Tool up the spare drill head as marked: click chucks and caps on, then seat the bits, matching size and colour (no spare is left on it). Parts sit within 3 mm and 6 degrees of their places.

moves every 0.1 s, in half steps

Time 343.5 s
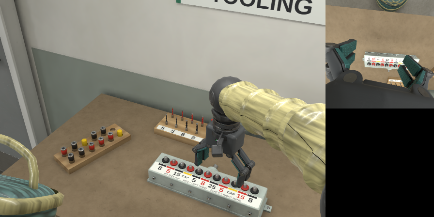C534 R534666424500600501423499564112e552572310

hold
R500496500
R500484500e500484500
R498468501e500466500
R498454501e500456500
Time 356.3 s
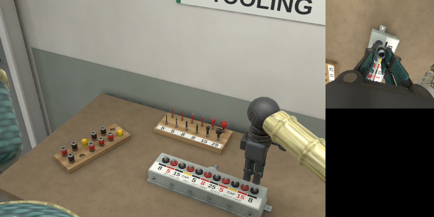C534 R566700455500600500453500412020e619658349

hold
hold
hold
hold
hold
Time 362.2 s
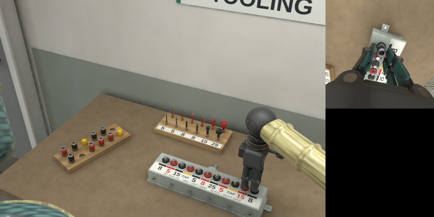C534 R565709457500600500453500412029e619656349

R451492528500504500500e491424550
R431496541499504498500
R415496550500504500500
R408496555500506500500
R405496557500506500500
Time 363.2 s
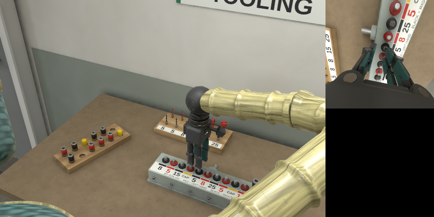C534 R522708484500600499445499416029e594610397

R404496559503506501500e428470586
R406496559503508501500e427478582
R408498560501506502500e423482579
R406498560501506502500e421486574
R406496560503506501500e419488570
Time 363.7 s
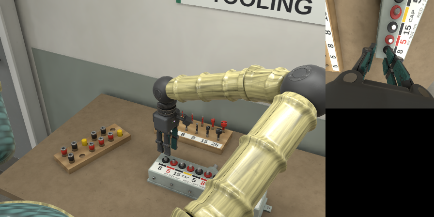C534 R496707500500600499440499420029e573603420

R406494559502506499500e418494568
R407496558502506499500
R406498560501506502500
R408498560501506502500
R408496560503506501500e413510555
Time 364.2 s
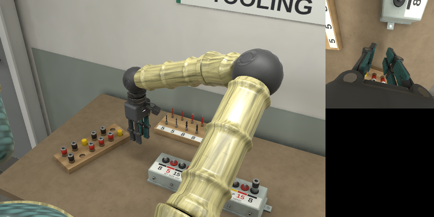C534 R471707516500600499436499423029e549602438

R408496560502504499500e413516551
R408498560502506499500e410516548
R406498560503506501500e406518545
R413502555503506501500e415522539
R430516546
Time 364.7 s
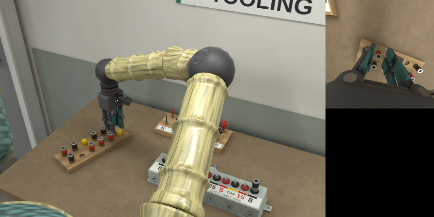C534 R446707532500600499432499426029e525608450

R454526531
R479528516
R495522504
R501512502
R500504500500502500500
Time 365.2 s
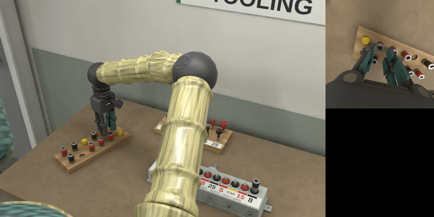C534 R440713536500600500432500427029e517612454

hold
R500500500
hold
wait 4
R502500499
hold
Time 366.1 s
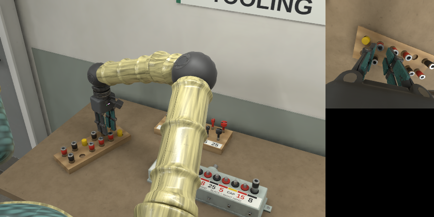C534 R440713536500600500431500427029e517612454

hold
hold
R503506501
R504516500
R504530500
R502538499e501524508
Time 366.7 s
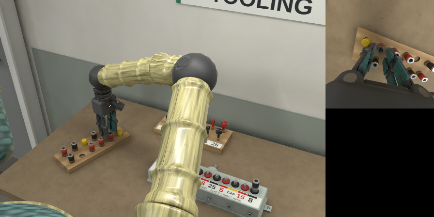C534 R441717536500600500431500427029e517614455

R500532500
R500522500
R500512500
R499508498
hold
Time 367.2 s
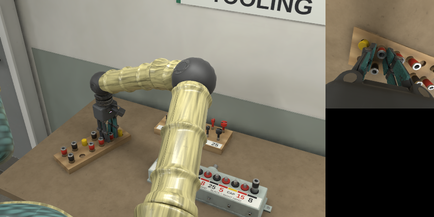C534 R441722536500600500431500427029e517617456

hold
R498500501500500500471
hold
hold
hold
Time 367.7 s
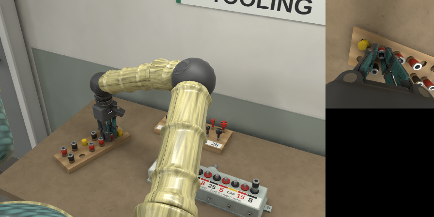C534 R441723536500600500431500427020e517617456

hold
hold
R499486498
R501470497
R507446495
R516428491500498500500e527466482
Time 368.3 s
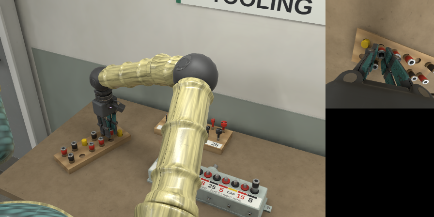C534 R442715536500600500431500427020e518614455

R541434474500496500500
R570456454500496500500
R587472445500496500500
R594480440498494501500e598476451
R595484437498494501500e601484447
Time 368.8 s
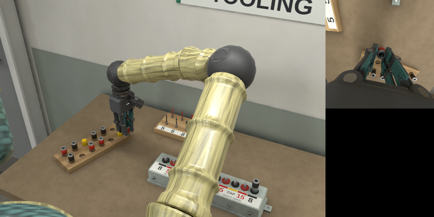C534 R462705523499600501435500424020e538604444

R597486438497494499500e597486442
R597486436497494499500e594488440
R597486436497494499500e591490434
R595484437497494499500e590494430
R595486437499494498500e589500429
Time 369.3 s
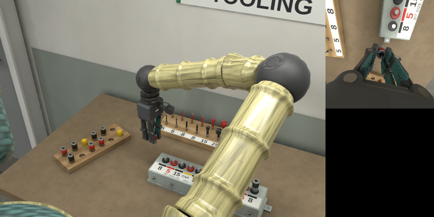C534 R488701506500600500439500420020e563601427

R596486439499494498500e588502422
R597486438497494499500e585508419
R595486437497494499500e583516416
R595486437498494501500e582522412
R595484437499494498500e580528408
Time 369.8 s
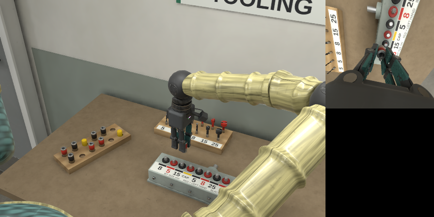C534 R513697490499600500444500417020e587604404

R596484439499494498500e576536408
R596486439497494499500e572544405
R596486439497494499500e569554402
R595486437499494498500e565566400
R596486439499494498500e559576400
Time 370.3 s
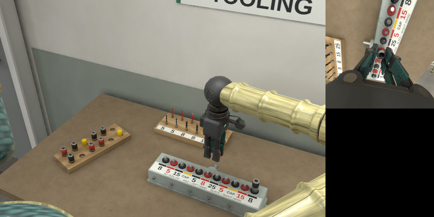C534 R539694473499600501449500414020e607618378

R594486440497494499500e554588403
R591492443497494499500e544598411
R573514453e531596432
R550536465498496496500
R525540483
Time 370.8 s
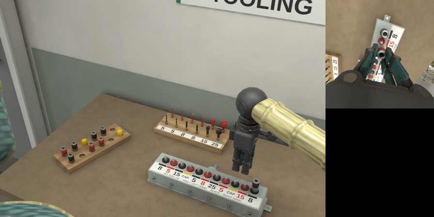C534 R559697461499600500453500412020e617643356

R508532494
R499516498
R496506500500500500500
hold
hold
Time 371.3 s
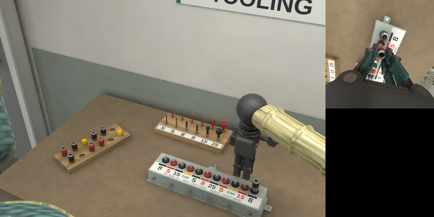C534 R559701461500600500453500412020e617645356

hold
hold
R502500499
hold
hold
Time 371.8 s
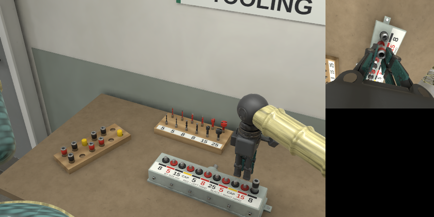C534 R559701461500600500453500412020e618645355

hold
R496498500
hold
hold
hold
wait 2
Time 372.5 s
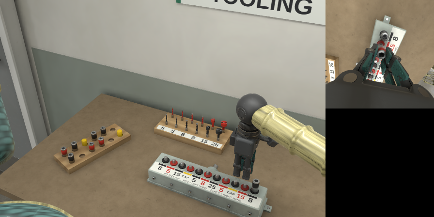C534 R559701461500600500453500412020e617645355

R500508500
R500518500
R499526498
R499530498
R499530498
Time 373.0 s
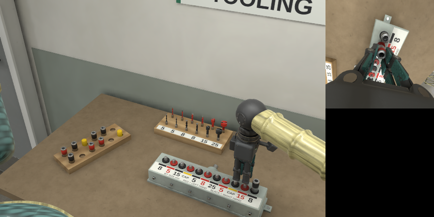C534 R559706461500600500453500412020e618646355

R497528499
R497526499
R498524501
R500528500
R500534500
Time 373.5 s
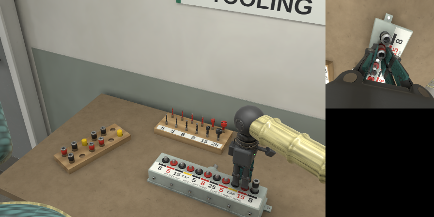C534 R559710461501600500453501412020e617645356

R499534498
hold
hold
R499514498
R500498500
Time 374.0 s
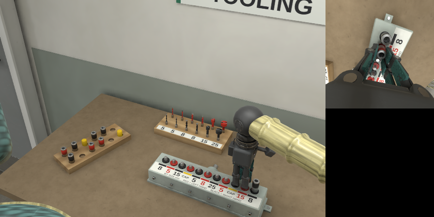C534 R559711461502600500453501412020e617646356

R499494498
hold
hold
R498494501
hold
